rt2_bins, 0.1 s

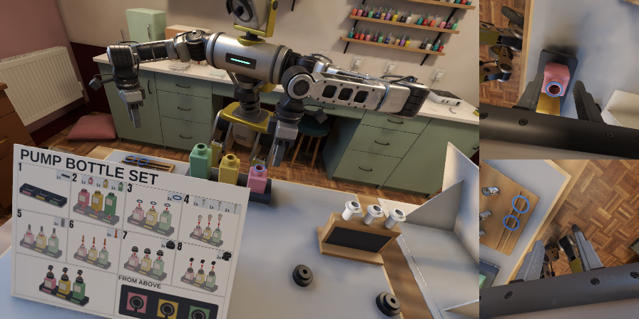R 385 -249 135, -1 0 -100, -43 -90 0, 46. L 339 253 174, 1 0 -100, 94 33 1, 45. Base. Camera 837 343 533, -73 -30 -62, -45 88 11

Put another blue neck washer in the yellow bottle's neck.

0 141 144 120 128 129 90 148 122 146 135 128 128 128 151 128 128 128
